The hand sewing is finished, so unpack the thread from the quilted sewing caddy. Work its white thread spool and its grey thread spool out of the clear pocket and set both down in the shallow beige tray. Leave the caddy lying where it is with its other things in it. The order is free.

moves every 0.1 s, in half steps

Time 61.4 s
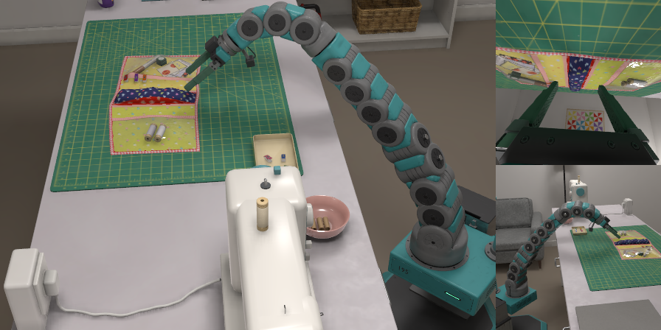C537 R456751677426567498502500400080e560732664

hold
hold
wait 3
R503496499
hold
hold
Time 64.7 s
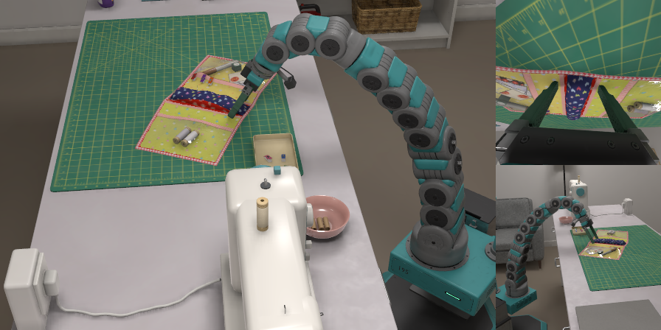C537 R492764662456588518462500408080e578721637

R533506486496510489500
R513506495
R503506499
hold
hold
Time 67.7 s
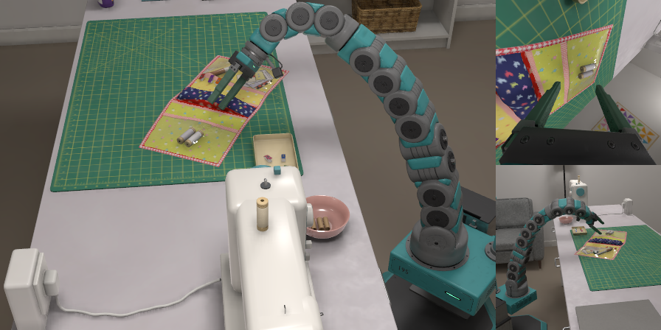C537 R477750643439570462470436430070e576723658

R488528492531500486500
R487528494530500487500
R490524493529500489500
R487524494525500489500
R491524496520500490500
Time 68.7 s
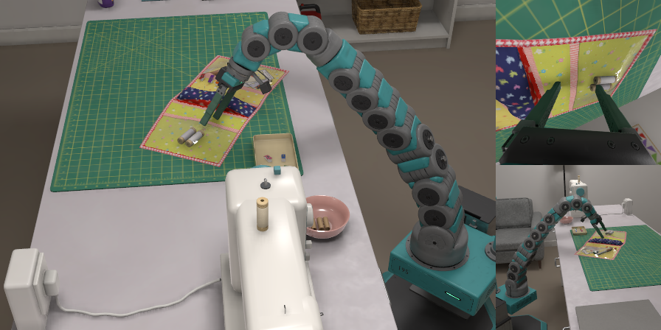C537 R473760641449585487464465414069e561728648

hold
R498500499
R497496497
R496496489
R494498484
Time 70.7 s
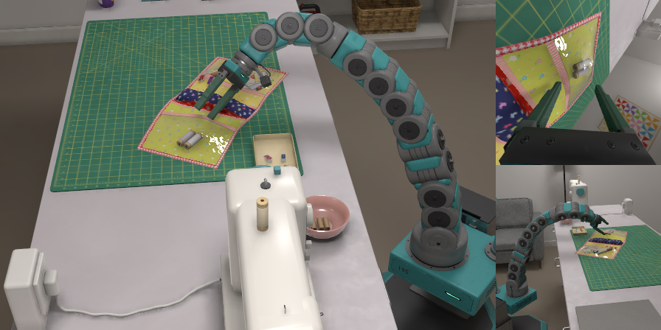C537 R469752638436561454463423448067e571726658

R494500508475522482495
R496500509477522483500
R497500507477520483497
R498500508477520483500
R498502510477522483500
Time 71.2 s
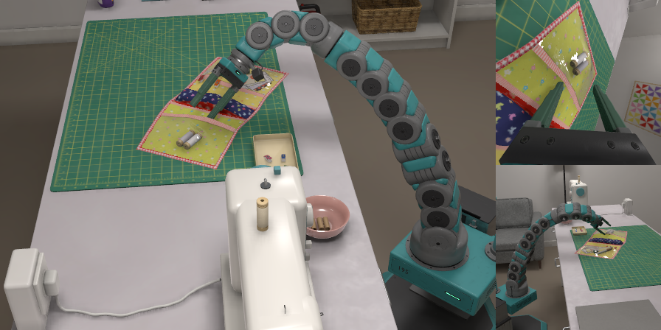C537 R467753641437562453441423476059e568728661

R498502510476522485500
R496504509476520485495
R498504508477520483500
R498504508477520483497
R498504508477522483500
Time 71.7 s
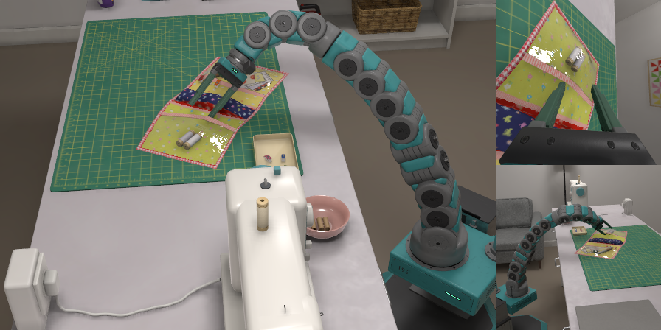C537 R466754643438562451427432506051e567729664

R500506509477522483497
R501506507477520483500
R502506505477520483500
R502506505477522483500
R505504504477522483495
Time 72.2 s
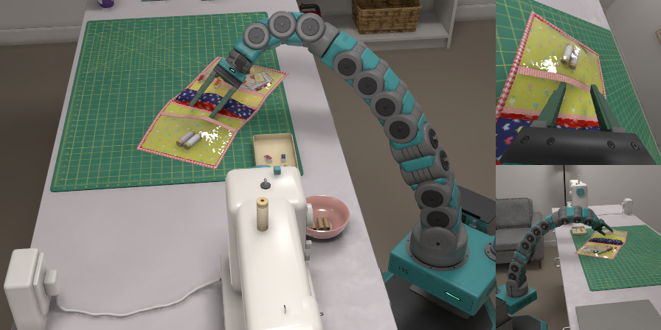C537 R466757645438561451421450536044e566730666

R503504503477520483500
R503506503477520483497
R505506504477520483500
R505504503477522483500
R505506503477522483500
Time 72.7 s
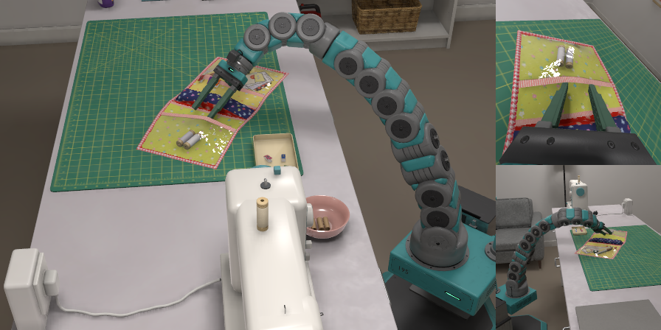C537 R467758647438560449424471558040e567730667

R506506501477520483500
R506506501477520483500
R506506501477520483497
R506504501477522483500
R504502500477522483500
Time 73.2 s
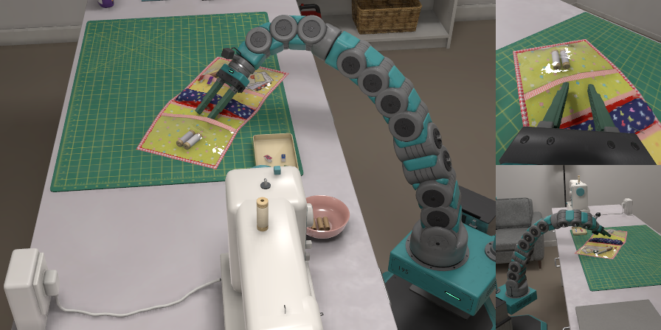C537 R468761647438559448437502578037e569730667

R504502500477520483500
R505504503477520483500
R505504503477522483500
R506504501479520484500
R504502500487512490500
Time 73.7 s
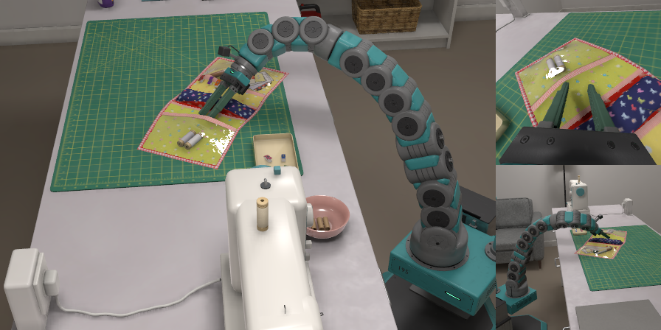C537 R469762647437558448455527585037e571730668

hold
hold
R501502498507500503497e503494484
R502500496513498506500
R503500495507488508500
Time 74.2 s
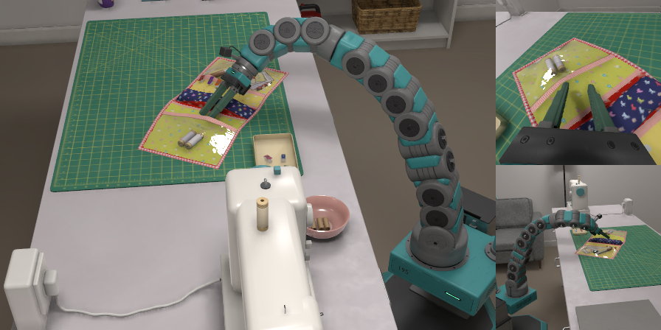C537 R469762647436558450454523586037e572729665

R499500493500478509500
R497498492496474509500
R495496491493474510500
R497500488493472510500
R497500492492474507510
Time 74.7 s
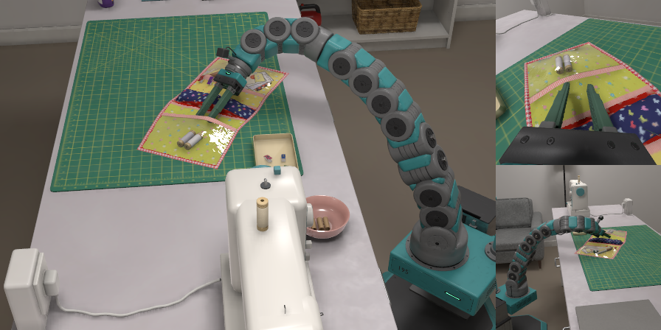C537 R468762645444551435434521572034e565736674

R500500496489484499503
R501502498488496492506
R500502496495506496500
R498506495502514501500
R502504492505518503500
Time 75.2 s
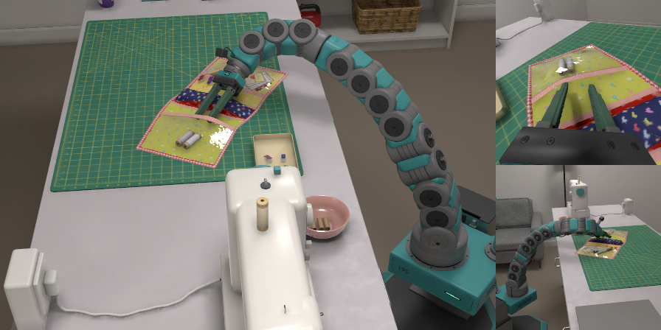C537 R468762645444548432434524571040e564738676

R502504492507518503500
R499504493507516503500
R502504496508514502500
R502504496504510500503
hold
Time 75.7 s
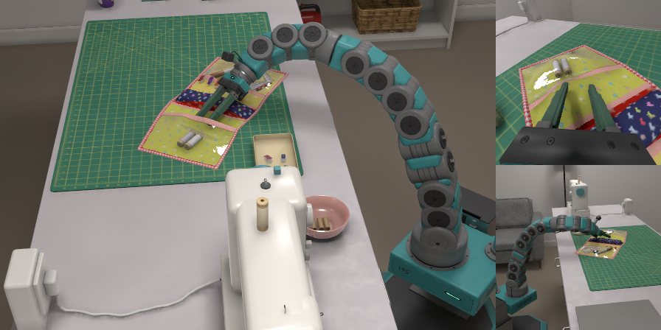C537 R468762644435549441442518579040e572732669

hold
hold
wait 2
R501502498507500503492
R501500498513498506500
R502498496507492503500
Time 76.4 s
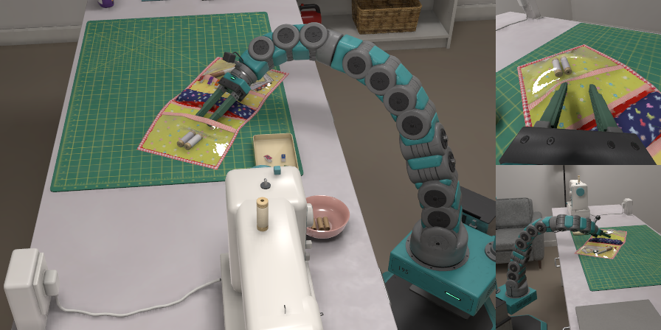C537 R468762643434549443441515580043e573731668

R501498494501484503500
R502498492499480502490
R501500489497476501490
R502496490497474501497
R501500494497474501500
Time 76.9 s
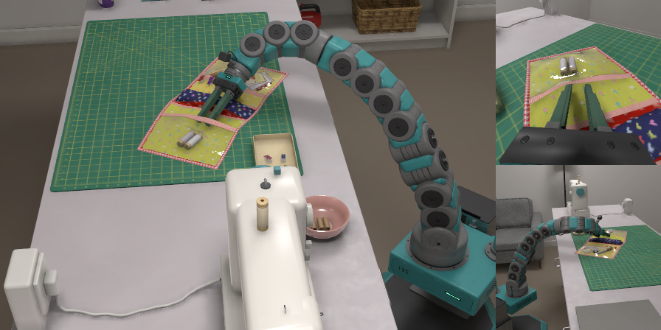C537 R468762641446549431427513567025e564737674

R501498494503478508500
R501500494508482512500
R503496493510482516500
R504498495510482516500
R503496495513486519500
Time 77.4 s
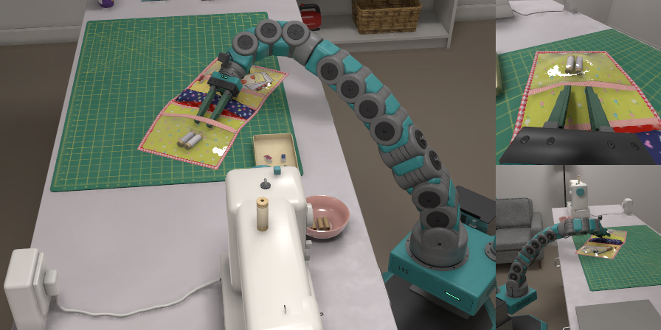C537 R468762640454549426415500552028e557742677

R502494496516488523500
R504494495517488525500
R503496497515488525500
R504496495515488525500
R502498496513488524500
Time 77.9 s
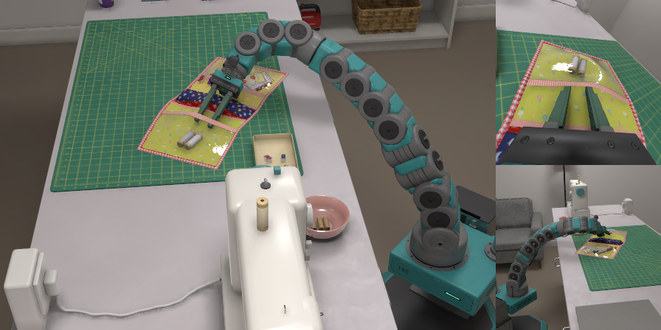C537 R468761639452549427412475541028e560739675

R503496497509492515500
hold
hold
hold
R500498496499514497507
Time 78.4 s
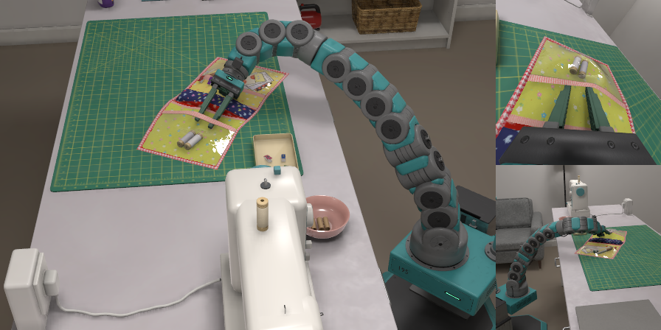C537 R468761639450548428414466537028e561739675

R499498493499528497510
R503498493499530497500
R503498495497528497507
R500498496500528496500e536472455
R499500493500526496500
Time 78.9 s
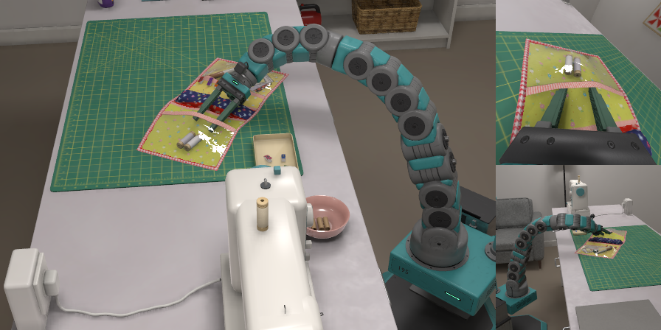C537 R468761638434549443426469559041e573730665

R501498494497524497500
R501498494497520497497
R503500495501512498500
R501504498498504499500
R499506497491492491500
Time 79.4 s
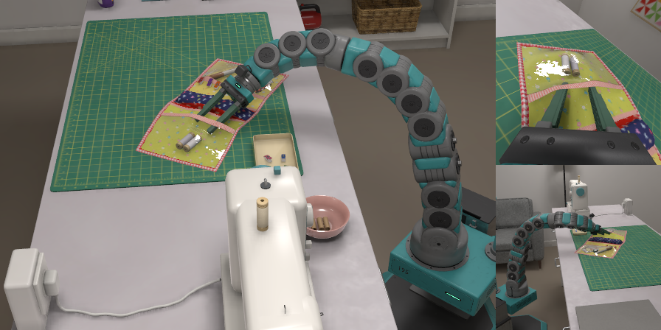C537 R468761637429549450433472569041e578728659

R498508495483484484500
R496510498480482482500
R497510497482482483500
R498508499490488489500
hold
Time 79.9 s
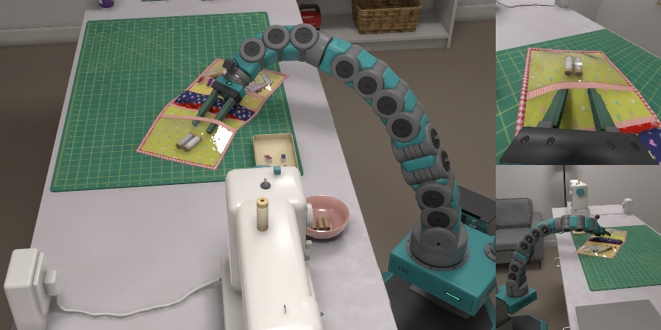C537 R467763636444550434421493561038e566734669

R501504498500498500500
hold
hold
R501504498497498492500
R500504500491498485506
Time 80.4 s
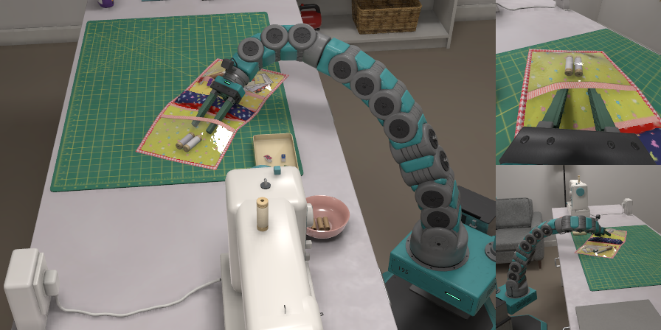C537 R467763636447550432420498560038e564735670

R500504500490500484500
R501500498491502487511
R500502496495512491500
R500504491500524496508
R501504489503528497500
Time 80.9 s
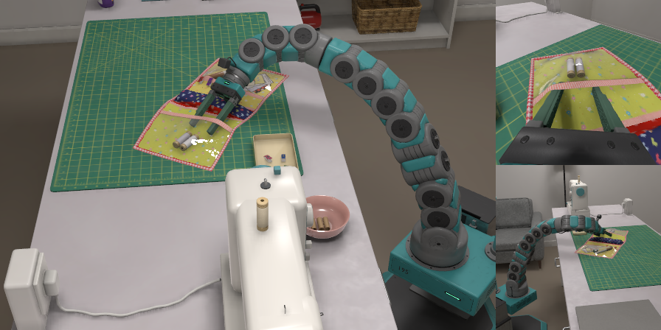C537 R467763635442550435428507569056e565734668

R500504491503526497506
R502504490503524497500
R500504491505524498500
R501504489505520498500
R502504490505518498495
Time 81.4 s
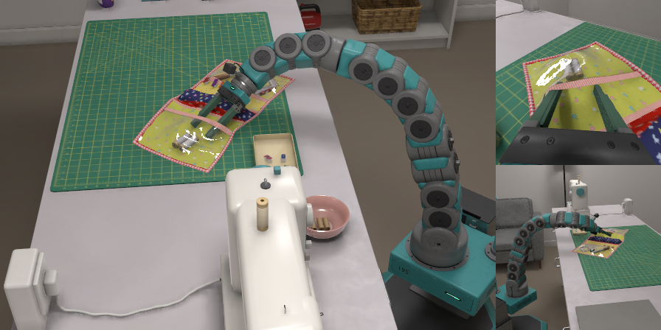C537 R467763633431551449443505582062e575728657

R501504494512512503500
R503504495518502508500
R501502494515492507497
R499502493505482503496
R497504492502476501500
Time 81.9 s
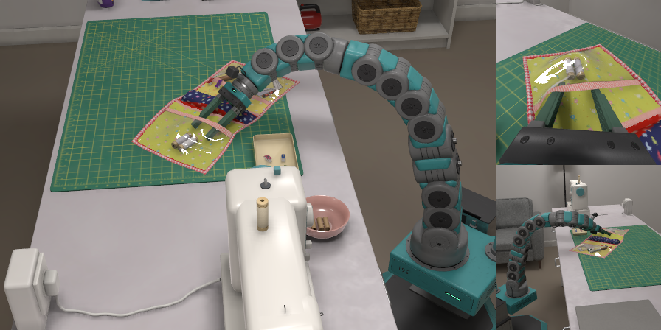C537 R467763632430552450439494579052e576727654

R496504489501474503500
R496504489501472503500
R496504489499470502500
R496504489499470502500
R498504490499472502500
